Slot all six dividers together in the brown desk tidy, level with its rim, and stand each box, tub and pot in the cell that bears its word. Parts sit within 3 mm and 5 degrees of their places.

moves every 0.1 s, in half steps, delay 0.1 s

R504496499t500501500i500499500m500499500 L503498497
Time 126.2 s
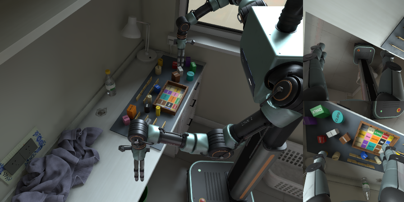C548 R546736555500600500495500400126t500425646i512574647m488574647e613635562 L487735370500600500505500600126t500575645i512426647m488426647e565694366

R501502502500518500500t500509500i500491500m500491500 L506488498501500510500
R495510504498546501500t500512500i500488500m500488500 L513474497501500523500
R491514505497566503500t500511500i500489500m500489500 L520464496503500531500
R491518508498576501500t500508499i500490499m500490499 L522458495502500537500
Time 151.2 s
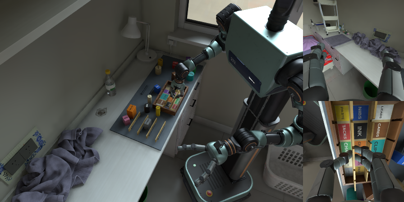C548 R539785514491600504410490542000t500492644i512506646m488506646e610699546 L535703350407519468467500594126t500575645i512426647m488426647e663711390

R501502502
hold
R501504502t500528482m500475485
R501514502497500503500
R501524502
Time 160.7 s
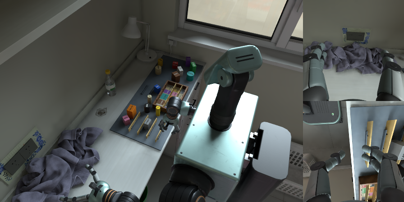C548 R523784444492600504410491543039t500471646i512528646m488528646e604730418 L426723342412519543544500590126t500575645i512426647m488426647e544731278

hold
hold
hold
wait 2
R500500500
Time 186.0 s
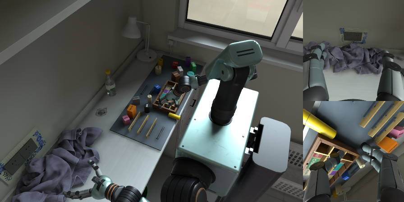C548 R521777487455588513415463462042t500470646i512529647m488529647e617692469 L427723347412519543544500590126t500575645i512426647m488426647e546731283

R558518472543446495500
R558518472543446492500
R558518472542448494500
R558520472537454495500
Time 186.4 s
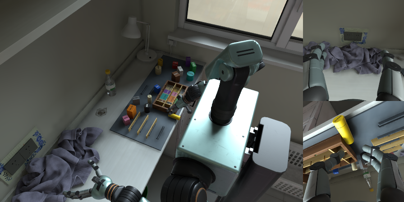C548 R533781481452585522437485424042t500470646i512529647m488529647e621681471 L427723347412519543544500590126t500575645i512426647m488426647e546731283

R556520474527466495500
R550518479516482497500
R544516484
R524510491
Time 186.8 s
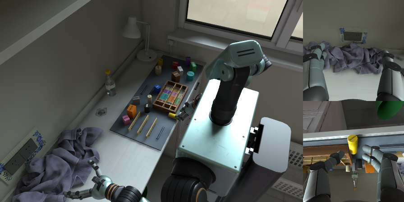C548 R544785476449582526455500411042t500470646i512529647m488529647e626679467 L428723347412519543544500590126t500575645i512426647m488426647e546731283

R507504496500500500500
hold
hold
hold
hold
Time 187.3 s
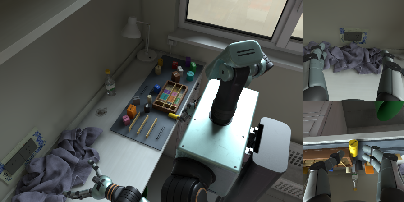C548 R546786476449582526455500411042t500470646i512529647m488529647e628679465 L428723347412519543544500590126t500575645i512426647m488426647e546731283

hold
R499498498
hold
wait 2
R491510505t500502500i500498500m500499500
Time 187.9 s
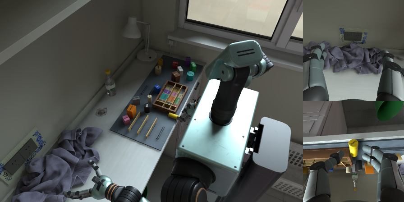C548 R546786476449582526455500411042t500470646i512529647m488529647e628679465 L428723347412519543544500590126t500575645i512426647m488426647e546731283

R484522508502502499500t500506499i500495499m500496499
R480526507t500502500i500498500m500498500
R481526505
R482524507500500500500
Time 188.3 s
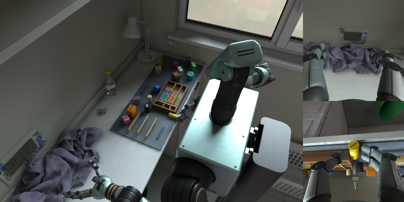C548 R543791477449582527454501411036t500473645i512526646m488527646e631689456 L428723347412519543544500590126t500575645i512426647m488426647e546731283

R484522506t500499500
R490514503
hold
hold
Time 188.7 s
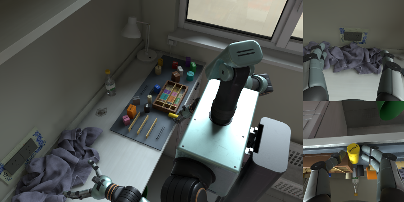C548 R540795479449582527454500411038t500472645i512527647m488527646e631698449 L428723347412519543544500590126t500575645i512426647m488426647e546731283

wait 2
Rt500504500i500496500m500496500
Rt500505500i500495500m500495500
Rt500505500i500495500
Rt500505500i500495500m500495500
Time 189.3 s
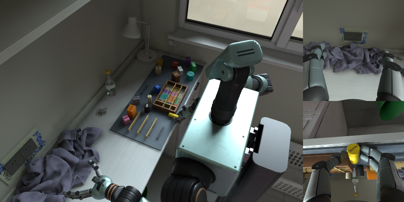C548 R540795479449582527454501411031t500476645i512523647m488524646e631698449 L428723347412519543544500590126t500575645i512426647m488426647e546731283

Rt500505500i500495500m500495500
Rt500505500i500495500m500495500
Rt500499500i500499500m500495500
Rt500505498i500496498m500497499
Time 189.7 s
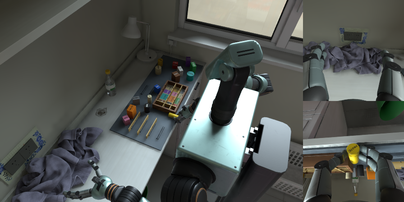C548 R540795479449582527454501411024t500479646i512520647m488520647e631698449 L428723347412519543544500590126t500575645i512426647m488426647e546731283

Rt500511496i500492497m500494498
Rt500516494i500489496m500491496
Ri500490497
Ri500489497m500490497
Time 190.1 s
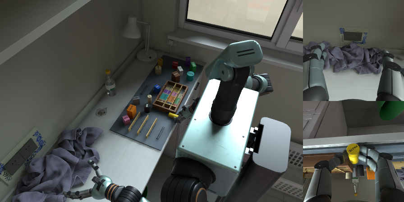C548 R540795479449582527454501411021t500481645i512519646m488519646e631698449 L428723347412519543544500590126t500575645i512426647m488426647e546731283

Rm500490497
hold
R500496497
R498486494
R495474494497502500500
R492472494487508497500
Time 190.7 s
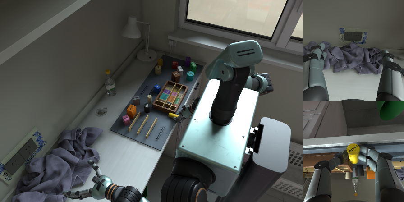C548 R540794478449582527454500411021t500481645i512519647m488519646e631697450 L428723347412519543544500590126t500575645i512426647m488426647e546731283

R489476493478518495500
R488482495468524493500
R485482494462528492500
R486484496461530491500
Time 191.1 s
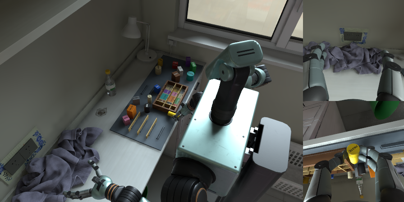C548 R538789477455587520444489418021t500481645i512519647m488519646e628691459 L428723347412519543544500590126t500575645i512426647m488426647e546731283

R486484496460532489500
R487486497461530491500
R487486497461530491500
R486486499461530491500
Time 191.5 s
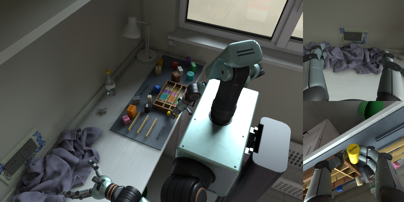C548 R535787476463593503426473438021t500481645i512519647m488519646e622687468 L427723347412519543544500590126t500575645i512426647m488426647e546731283

R486486499461530491500
R485486497461530491500
R485488497461530491500
R483488499460532492500
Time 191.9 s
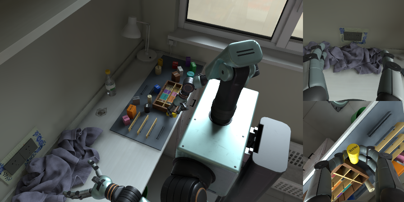C548 R533784476468593484413465465021t500481645i512519647m488519646e618689470 L428723347412519543544500590126t500575645i512426647m488426647e546731283

R484490500460532492500
R486492502461530491500
R484490500461530491500
R484490500461530491500
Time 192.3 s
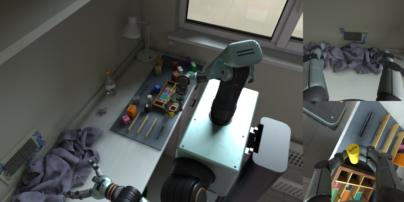C548 R529782476468588464406465497021t500481645i512519647m488519646e614697468 L428723347412519543544500590126t500575645i512426647m488426647e546731283

R486492502461530491500
R484494503461530491500
R484496503461530491500
R484498503461530491500
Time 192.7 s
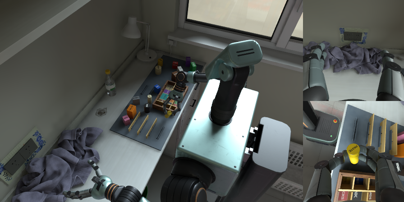C548 R526781476464577447407474527021t500481645i512519647m488519646e607705466 L427723347412519543544500590126t500575645i512426647m488426647e546731283

R485500504463530490500
R485504504463530490500
R487506503464530491500
R493504501478518495500
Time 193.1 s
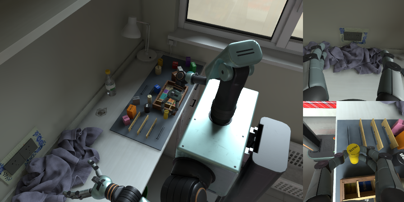C548 R522781477456563436415492551021t500481645i512519647m488519646e600712464 L427723347412519543544500590126t500575645i512426647m488426647e546731283

R499500498493506498500
hold
hold
hold
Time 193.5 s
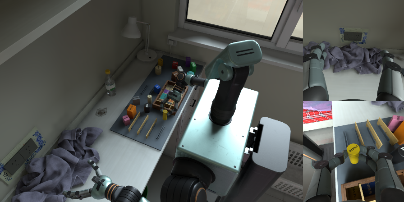C548 R521781477452557434419500559021t500481645i512519647m488519646e597714463 L427723347412519543544500590126t500575645i512426647m488426647e546731283

hold
R502498499
hold
R503498497
hold
R502498499
hold
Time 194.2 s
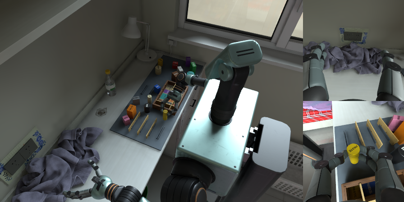C548 R521781478452557434419500559021t500481645i512519647m488519646e597714463 L427723347412519543544500590126t500575645i512426647m488426647e546731283

R500502497
R500508497
R500512497502500499500
R500514497
R500512497
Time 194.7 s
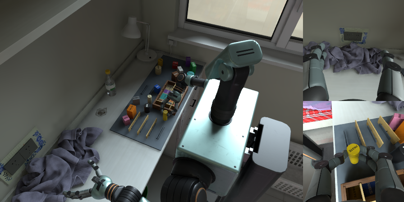C548 R521783478452558434419500559021t500481645i512519647m488519646e596714462 L427723347412519543544500590126t500575645i512426647m488426647e546731283

hold
hold
hold
Rt500507498i500494498m500495498
R502496499t500499500i500499500m500499500
